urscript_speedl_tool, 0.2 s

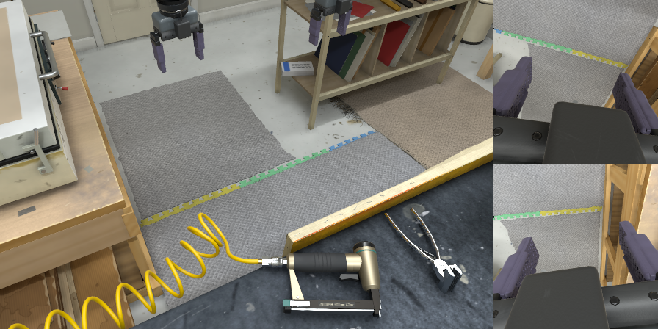R -163 509 835, 0 100 0, -84 0 -55, 94. L 231 528 1000, 0 100 0, -84 0 -55, 94. Base. Camera 733, 0 73 68, 100 0 0

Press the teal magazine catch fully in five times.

speedl(in_tool([0.000, 0.000, 0.000, 0.00, 0.00, 0.00]), a=5) # right
rq_move(0) # right
speedl(in_tool([0.000, 0.000, 0.000, 0.00, 0.00, 0.00]), a=5) # left
rq_move(0) # left
set_base([0.166, -0.188, 0.43])
